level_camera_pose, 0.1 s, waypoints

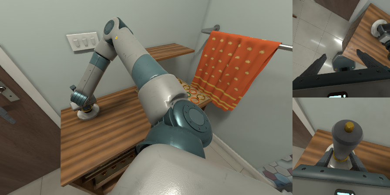R -421 543 520, -40 77 50, 78 0 62, 68. L -490 298 157, 0 100 0, 40 0 92, 128. Base. Head -66 41. Camera 604, 0 66 75, 100 0 0
R395636380460577550578500562068 L378575289500600500540500592128 B500500500 E500500

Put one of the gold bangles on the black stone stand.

R395637380454577545570500571060 L378574289500600500540500592128 B501500501 E501500
